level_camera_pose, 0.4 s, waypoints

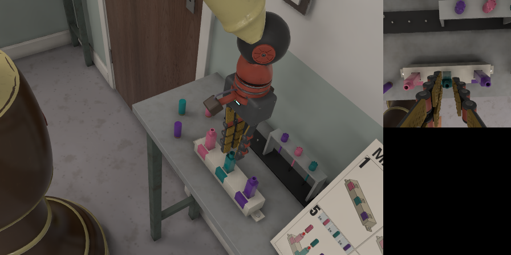R 135 617 482, 0 100 0, 54 0 -84, 18. Base. Camera 729, 5 76 65, 100 -7 0
R534654371500600500554500416018 B500500500

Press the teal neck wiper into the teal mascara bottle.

R534654370501600500554499416011
